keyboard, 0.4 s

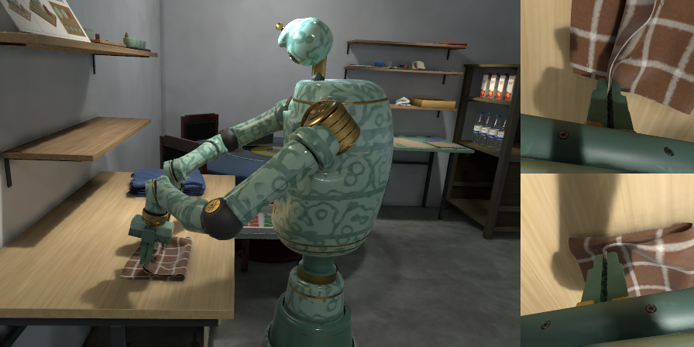R -303 541 1230, -22 97 -2, 97 23 2, 3. L -299 541 1017, -22 98 0, 98 22 3, 3. Base. Camera 1397, 1 26 97, 100 -5 0

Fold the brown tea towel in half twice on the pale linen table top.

R> a17 f13 l5 x1 L> a16 f13 l5 x1
